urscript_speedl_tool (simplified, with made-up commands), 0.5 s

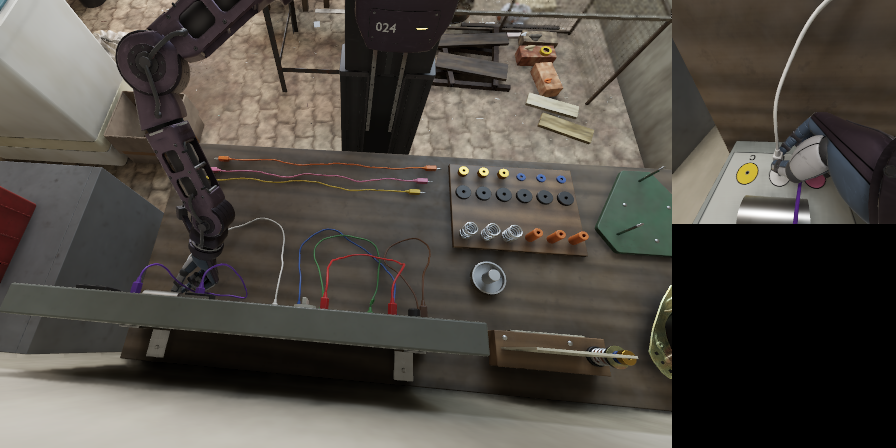R -356 674 115, -71 16 -69, 26 97 -3, 0, tips 12 31 104, 14 50 106, 6 38 52, -9 37 47, -18 35 43. Base. Camera 739, -2 93 36, 100 3 0

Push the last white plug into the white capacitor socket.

speedl(in_tool([-0.020, -0.002, 0.019, 0.00, 0.00, 0.00]), a=5)
rq_move(254)
set_thumb([0.000, 0.000, 0.000])
set_index([0.000, 0.000, 0.000])
set_middle([0.000, 0.000, 0.000])
set_ring([0.000, 0.000, 0.000])
set_little([0.000, 0.000, 0.000])
set_base([0.000, 0.000, 0.000])
